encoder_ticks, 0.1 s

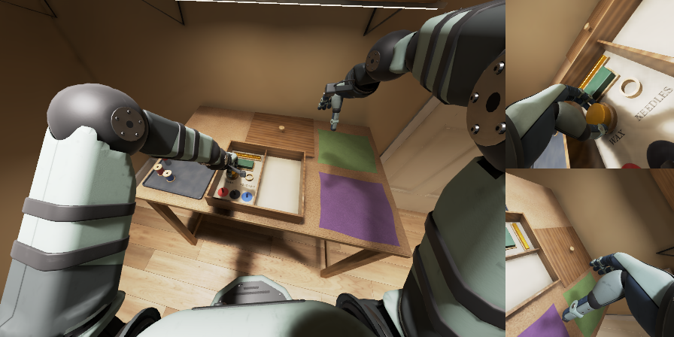R joints 164 -15 -28 102 -35 -26 10, 529 -239 299, 0 0 -100, 100 0 0, 81, tips 13 -10 103, 18 89 104, 3 90 105, -11 90 102. L joints 130 -7 20 100 13 7 -5, 560 54 35, 1 4 -100, -96 27 0, 37, tips 13 -14 105, 21 -63 105, 5 -64 105, -8 -36 47. Torso joints 629. Base. Head -3 51. Camera 130 -5 577, 63 -4 -78, -6 -100 0
3918,1880,1729,3206,1653,1747,2163,81,13,-10,103,18,89,104,3,90,105,-11,90,102,3529,1973,2278,3190,2190,2133,1996,37,13,-14,105,21,-63,105,5,-64,105,-8,-36,47,629,0,0,2048,2010,2628

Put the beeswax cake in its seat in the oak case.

3918,1880,1729,3206,1653,1747,2163,81,13,-10,103,18,89,104,3,90,105,-11,90,102,3521,1971,2277,3188,2190,2139,1996,22,15,-35,99,19,-51,103,5,-54,102,-8,-36,47,629,0,0,2048,2010,2628
